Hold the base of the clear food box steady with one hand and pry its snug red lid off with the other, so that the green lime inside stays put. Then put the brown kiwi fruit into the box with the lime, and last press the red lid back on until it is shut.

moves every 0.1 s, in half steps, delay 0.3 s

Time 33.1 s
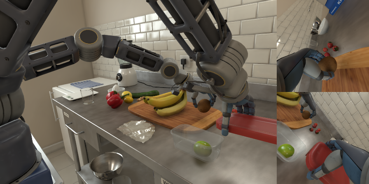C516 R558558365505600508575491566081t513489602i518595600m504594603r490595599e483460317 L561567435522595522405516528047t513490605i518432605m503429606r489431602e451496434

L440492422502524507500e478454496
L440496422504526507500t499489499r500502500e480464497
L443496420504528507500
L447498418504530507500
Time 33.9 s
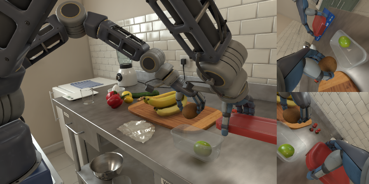C516 R558558365505600508575491566081t513489602i518595600m504594603r490595599e483460317 L538562402520596519421504562047t512491605i518432605m503429606r489432602e442477432

L489520478
L494514492500504500500
L497504497500502500500
hold
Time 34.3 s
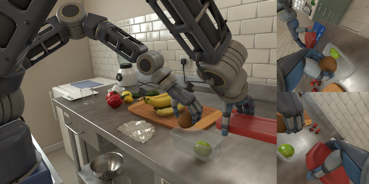C516 R558558365505600508575491566081t513489602i518595600m504594603r490595599e483460317 L533566393518597518429500571047t512491605i518432605m503429606r489432602e443479433

hold
L498514499
L498532499
L496544499
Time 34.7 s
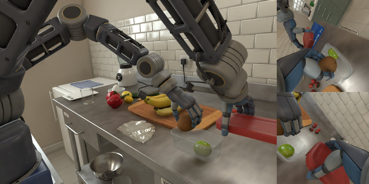C516 R558558365505600508575491566081t513489602i518595600m504594603r490595599e483460317 L533567393518597518430500571047t512491605i518432605m503429606r489432602e444480433

L497546497
L498542499
L498532499t498489499r501502500
Rt501548499i499463504m501475501 L498522499
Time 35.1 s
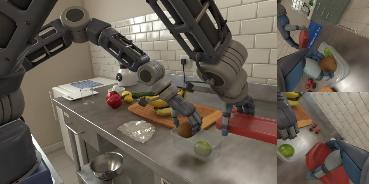C516 R558558365505600508575491566081t513489602i518595600m504594603r490595599e483460317 L533576393518597518430500571047t512491605i518432605m503429606r489432602e447483431

L498514499
L498508499
Lt501488499i500507500m500506499
Li500507500m500506499r500502500
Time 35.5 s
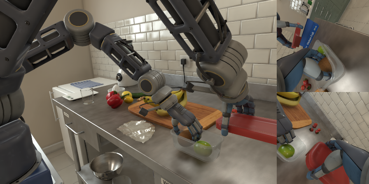C516 R558558365505600508575491566081t514489602i518595600m504594603r490595599e483460317 L533581392518597518430500571045t511489604i518432605m503430606r490432602e449486429

hold
Lt501491499i499505499m500504499
R498498501501500498500 Lt500497500i500501500m500501500r500499500
R496496501501500496500 Lt500501500i500498500m500498500r500498500
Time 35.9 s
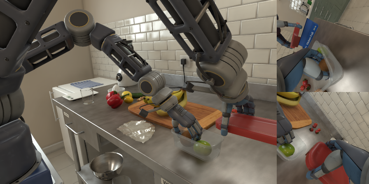C516 R558558365505600508575491566081t515489602i518595600m504594603r490594599e483460317 L533582392518597518430500571042t511488605i518434606m503432605r490434602e449486429

R493496502501498496500 L498498501t500503500i500496500m500496500r500496500
R491496502501498496500 L498496501t500503500r500496500
R491498502499498496500 L498486501
R492496500499498496500t498548499r500491503 L498474501m500501500
R491496502501498496500 L498454499t500502500i500498500m500501500r500499500
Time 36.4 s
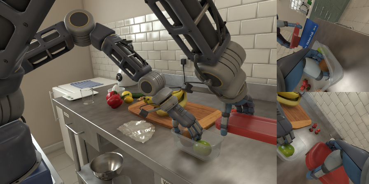C516 R557558366507599509574489567081t515489602i518595600m504594603r490594599e483461313 L533582392518597518430500571047t510490605i518432605m503429605r490431602e449486429

R491498502501498496500 L496436499t501501500i500499500e476478520
R492498500501500496500 L486420507t502501500e466470526
R491496502502500494500 L474414514e455462529
R491496502500498494500 L453428527e443456534
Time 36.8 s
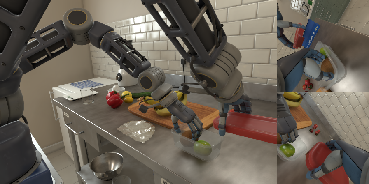C516 R556558366510599509572487568081t514489602i518595600m504594603r490594599e482462308 L533575393518597518430500571050t510492605i518429605m503429605r490429602e446482432

R493496502499498496500 L435448541e434456538
R493496502501498496500 L423464548e427460541
R492498500501498496500 L421470549e423466541
R492498500501498496500 L420470551e420472543
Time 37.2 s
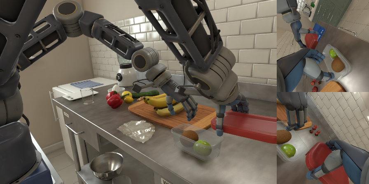C516 R555557366513599509571484568081t514489602i518595600m504594603r490594600e482465303 L526559397518597518430500571051t512493605i518429605m503429605r490429602e434472438

R493496502 L421472549e418478542
R496496501501500498500 L431478542e428486537
R496498499499500498500 L448482532e445494527
Rt497548499m501475501r501490503 L471490517e469500516
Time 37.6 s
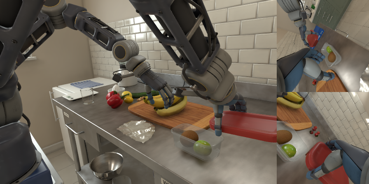C516 R554557367516598510570482569081t514489602i518595600m504594603r490594600e482467299 L509552408519597518430500571051t512493605i518429605m503429605r490429602e416465447

Le490502506
hold
hold
R482500522
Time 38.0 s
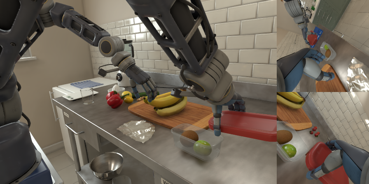C516 R553557367517598509570482569081t514489602i518595600m504594603r490594600e481467298 L500550414518597518430500571051t512493605i518429605m503429605r490429602e408464450

R463502544501502498500
R448504565501504498500
R438506577500504500500 L498498499
R434506586500504500500
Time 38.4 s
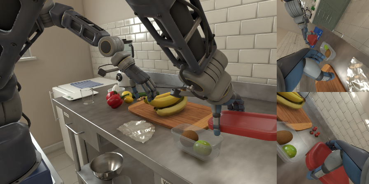C516 R551558370517598510570481569081t514489602i518595600m504594603r490594599e482469297 L500550414518597518430500571051t512493605i518429605m503429605r490429602e408464450

R434508584500504500500
R441516573
R451522559500502500500
R467532539
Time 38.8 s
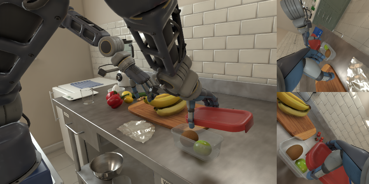C516 R538559387517598509572481567081t514489602i518595600m504594603r490594599e488474301 L500550414518597518430500571051t512493605i518429605m503429605r490429602e409465450

R482538520
R492538506
R496532501
R499528498
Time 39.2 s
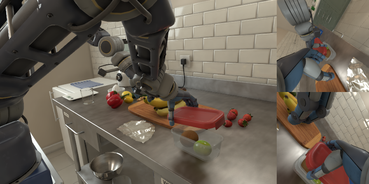C516 R529566398517598509573481566081t514489602i518595600m504594603r490594599e496481307 L500550414518597518430500571051t512493605i518429605m503429605r490429602e408464450

R501522496
R503514495
R505506491
R505502489504502501500
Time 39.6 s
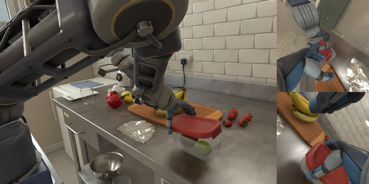C516 R529573398517598509573481566081t514489602i518595600m504594603r490594599e499488307 L500550414518597518430500571051t512493605i518429605m503429605r490429602e408464450

R505500491505502503500
R504500493509500506500
R503500495510500509500
R503500497510500509500
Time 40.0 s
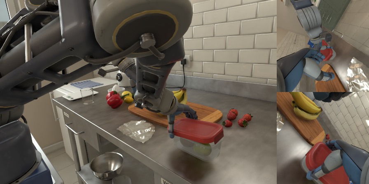C516 R530575397516598510574481565081t514489602i518595600m504594603r490594600e499490305 L500550414518597518430500571051t512493605i518429605m503429605r490429602e408464450

R503500503509500506500i500462504m501474501r500491503
R505498505505500503500
R507498506
R505500503497500503500
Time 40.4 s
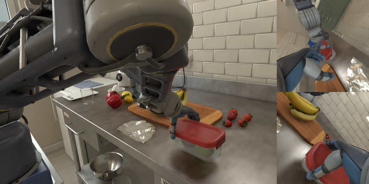C516 R531575396510598517575481564081t514489602i518595600m504594603r490594599e498492301 L500550414518597518430500571051t512493605i518429605m503429605r490429602e408464450

R503504503494500509500
R503504503491500510500
R501504502491500510500
R500500500494500507500
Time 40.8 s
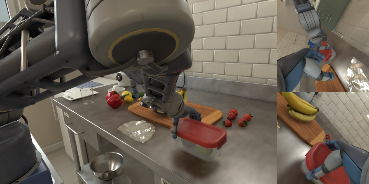C516 R533576397507598517575483563081t513489602i519595600m504594603r490595600e499490304 L500550414518597518430500571051t512493605i518429605m503429605r490429602e408464450

hold
hold
hold
hold
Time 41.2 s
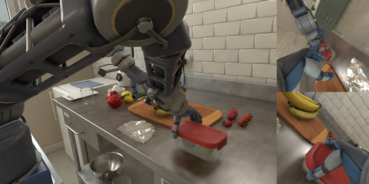C516 R533577398501599512576491564081t513489602i519595600m504594603r490595600e498485310 L500550414518597518430500571051t512493605i518429605m503429605r490429602e409464450

R498504499501500502500
R498510499505500503500
R500512500505500503500
R499514498505500503500
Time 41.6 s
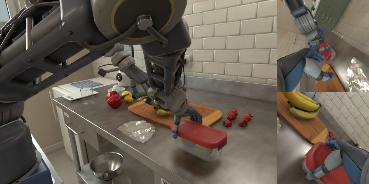C516 R533577398501599512576491564081t513489602i519595600m504594603r490595600e498485310 L500550414518597518430500571051t512493605i518429605m503429605r490429602e408464450

R499518498505500505500
R499520498
R499524498503500505500t505555496i498467504m499481500
R499526498
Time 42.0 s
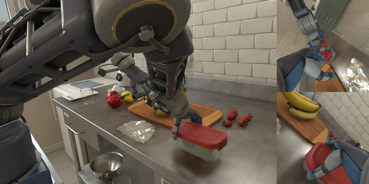C516 R533578398499599516576490564081t513489602i519595600m504594603r491595599e499488307 L500550414518597518430500571051t512493605i518429605m503429605r490429602e409464450

R499526498501500504500
hold
Rt503554496
hold
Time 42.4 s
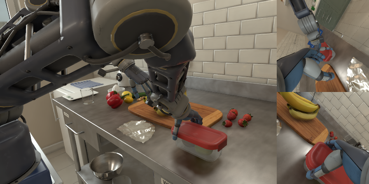C516 R533578398497598518576490564081t516490603i519596599m504595602r491596599e499489307 L500550414518597518430500571051t512493605i518429605m503429605r490429602e409465450

hold
R496514499493502496500t502551497i498472505m500484502r499492503
R496506499488502493500t499517503i499490504m500494502r500497501
R496500501491502494500t500499500i500501500m500501500r500501499e503498511
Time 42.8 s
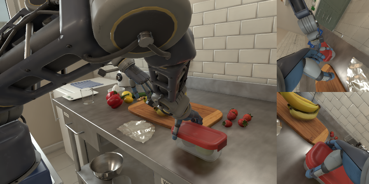C516 R533579398497598518576491564081t518490603i519596599m504595602r491596599e499489307 L500550414518597518430500571051t512493605i518429605m503429605r490429602e409465450

R496496499t500497498i501502498m500503498r501503498
R498494499t497495497i501503497m500504496r501505497
R498492499t498487493i500510492m500510491r501508494
R498492499t497485491i499510492m500508494r499509494
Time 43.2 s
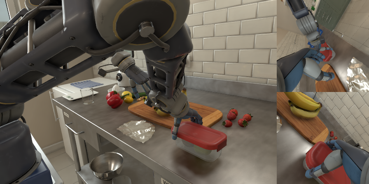C516 R533578398501599512576491565081t518489602i518600598m503597601r490597598e499487309 L500550414518597518430500571051t512493605i518429605m503429605r490429602e409465450

R498492499t497490493i499504497r499506496
R498486499i499498502r499502498
R496476499
R497460495
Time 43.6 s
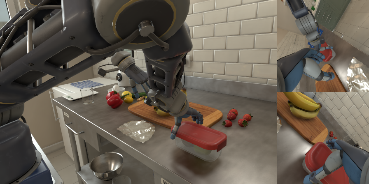C516 R533577398501599512576491564081t515474595i518608590m503606594r490606592e499486309 L500550414518597518430500571051t512493605i518429605m503429605r490429602e408464450

R496444493
R492430483e455426505
R486424474e441416503
R484426460e430414500
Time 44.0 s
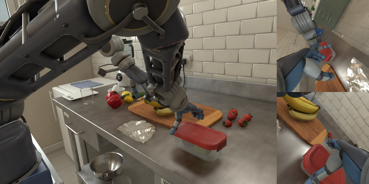C516 R533571397501599512576491564081t513473593i518606593m503606594r490607591e494477310 L500550414518597518430500571051t512493605i518429605m503429605r490429602e408464450

R479432453e424420498
R481446454e432436500
R484462460e445452504
R490480477e470474504
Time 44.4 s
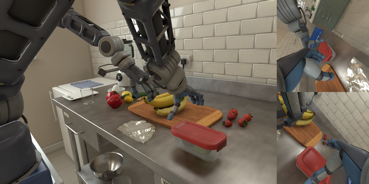C516 R530555391501599512576491564081t513473593i518606593m503606594r490607591e480459309 L500550414518597518430500571051t512493605i518429605m503429605r490429602e409464450

Re491492504
hold
hold
hold
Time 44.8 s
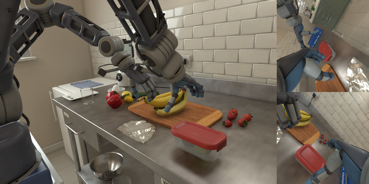C516 R528549384501599512576491564081t513473593i518606593m503606594r490607591e472452310 L500550414518597518430500571051t512493605i518429605m503429605r490429602e409464450

hold
hold
hold
hold
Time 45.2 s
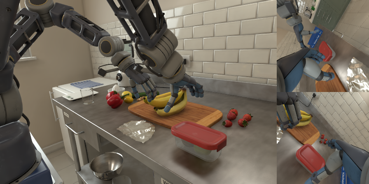C516 R528549384501599512576491564081t513473593i518606593m503606594r490607591e472452310 L500550414518597518430500571051t512493605i518429605m503429605r490429602e409464450

hold
hold
hold
hold
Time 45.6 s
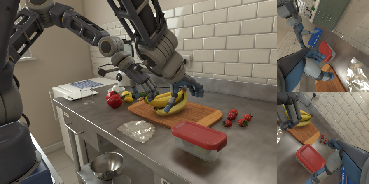C516 R528549384501599512576491564081t513473593i518606593m503606594r490607591e472452310 L500550414518597518430500571051t512493605i518429605m503429605r490429602e409464450

done
